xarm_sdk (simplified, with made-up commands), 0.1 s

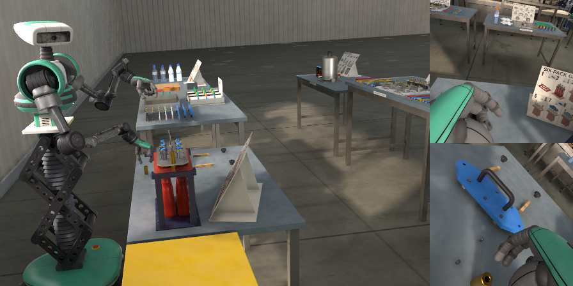R 424 30 77, 1 -1 -100, 96 26 0, 36, tips 15 22 125, 23 72 125, 6 72 125, -10 40 66, -21 39 60. L 478 -4 429, 21 -67 -72, -95 -30 0, 32, tips 15 -14 124, 15 -79 126, 6 -43 74, -10 -40 66, -21 -39 60. Base. Camera 532 -2212 799, 11 95 -28, 99 -13 -5
right.set_servo_cartesian([424.1, 29.9, 77.4, 179.7, 0.8, 105.3])
right.set_gripper_position(317)
right.move_thumb(15.0, 21.6, 124.6)
right.move_index(23.4, 72.3, 125.3)
right.move_middle(6.1, 72.5, 125.1)
right.move_ring(-9.8, 40.1, 66.1)
right.move_little(-21.1, 39.5, 59.5)
left.set_servo_cartesian([478.3, -4.5, 428.6, 179.9, -44.2, -72.6])
left.set_gripper_position(281)
left.move_thumb(15.0, -14.5, 124.2)
left.move_index(15.1, -79.2, 125.8)
left.move_middle(6.3, -43.4, 74.0)
left.move_ring(-10.1, -40.2, 66.1)
left.move_little(-20.9, -38.7, 59.8)
base.move(0.0, 0.0, 0.0)

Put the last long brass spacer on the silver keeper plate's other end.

right.set_servo_cartesian([421.0, 30.1, 49.1, 180.0, 0.7, 105.2])
right.set_gripper_position(331)
right.move_thumb(15.0, 20.7, 124.6)
right.move_index(23.4, 73.2, 125.2)
right.move_middle(6.1, 73.4, 125.1)
right.move_ring(-9.9, 40.1, 65.6)
right.move_little(-20.8, 39.5, 59.6)
left.set_servo_cartesian([478.2, -4.5, 428.7, 180.0, -44.2, -72.6])
left.set_gripper_position(279)
left.move_thumb(14.9, -14.5, 124.2)
left.move_middle(6.3, -44.2, 74.2)
left.move_ring(-10.2, -39.5, 66.1)
left.move_little(-20.5, -38.7, 59.8)
base.move(-0.2, 0.2, 0.0)
